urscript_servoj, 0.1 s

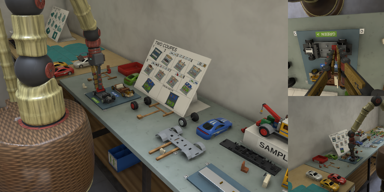R joints -40 4 43 101 -10 37 47, 391 264 66, 0 -13 -99, -1 99 -13, 3. Torso joints 192. Base. Camera -147 -896 647, 52 72 -46, 81 -58 1
servoj([-0.6946, 0.0721, 0.7437, 1.7586, -0.1694, 0.6533, 0.8248])
rq_move(249)
set_torso([0.192])
set_base([0.000, 0.000, 0.0000])

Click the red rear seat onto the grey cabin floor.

servoj([-0.6908, 0.0727, 0.7459, 1.7598, -0.1707, 0.6493, 0.8225])
rq_move(255)
set_base([0.000, 0.000, -0.0001])
